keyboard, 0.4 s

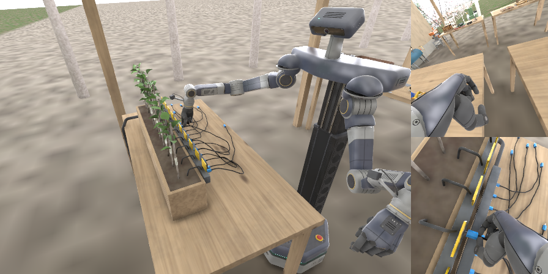R -170 701 1195, -9 81 -57, -21 55 81, 0, tips 16 37 106, 19 55 108, 6 43 69, -10 40 61, -21 40 55. L 411 631 374, -20 96 21, 73 0 68, 15, tips 17 -26 107, 17 -68 107, 6 -44 74, -10 -40 66, -22 -39 60. Base. Camera 854, -3 55 84, 100 5 0

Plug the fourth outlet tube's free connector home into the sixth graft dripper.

R> a9 r4 s6 thumb 0 -2 1 index -1 2 1 middle 0 1 0 ring 0 0 -1 L> x1
